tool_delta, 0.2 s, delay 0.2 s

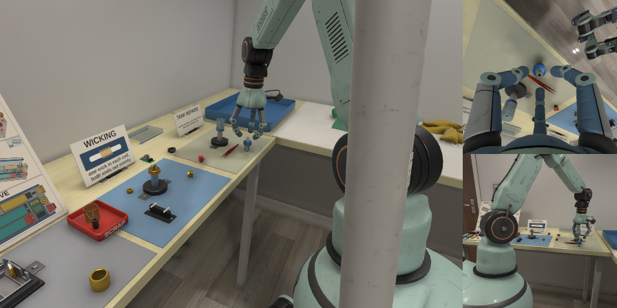R 78 341 865, 0 100 0, -27 0 -96, 42, tips 0 -29 146, 25 14 147, -25 15 146. Base. Camera 407, 3 44 90, 100 -6 0

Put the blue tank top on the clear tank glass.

R500499527500500500501t500500500i500500500m500500500 B500500500
